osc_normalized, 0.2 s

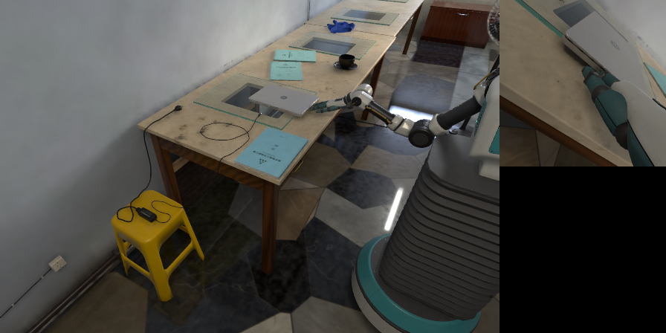R 646 -261 763, 16 0 -99, 99 0 16, 28, tips 55 104 74, 27 144 97, 4 149 107, -17 146 96, -40 123 86. Base. Camera 267 1073 1579, 42 -64 -65, -85 -53 -2

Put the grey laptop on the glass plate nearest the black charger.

[0.189, 0.001, -0.003, 0.000, 0.000, 0.000, 0.25, 0.000, 0.000, 0.000, 0.000, 0.000, 0.000, 0.000, 0.018, -0.033, 0.000, -0.002, 0.007, 0.000, 0.000, 0.000, 0.000, 0.000, 0.000]
